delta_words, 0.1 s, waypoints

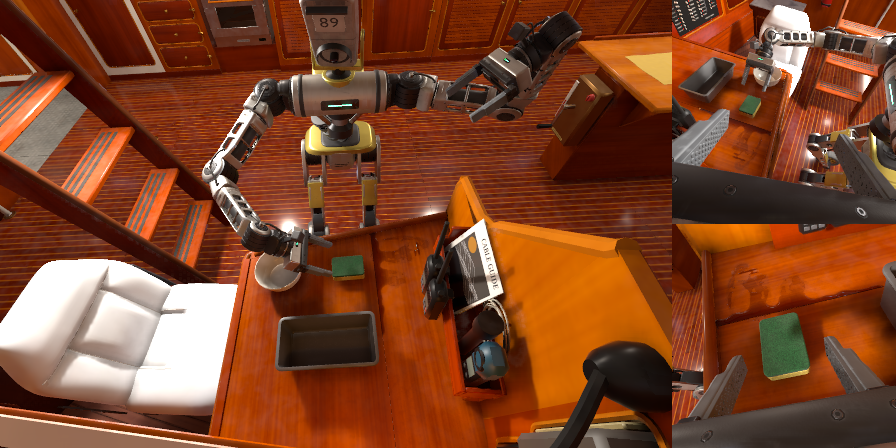R -56 741 424, 82 57 1, 1 0 -100, 82. L 273 403 630, -80 56 -21, -20 8 98, 110. Camera 1617, -3 81 59, 100 4 0

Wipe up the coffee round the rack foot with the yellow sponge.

R right 37 down 48 away 8 tipaway 0 L right 0
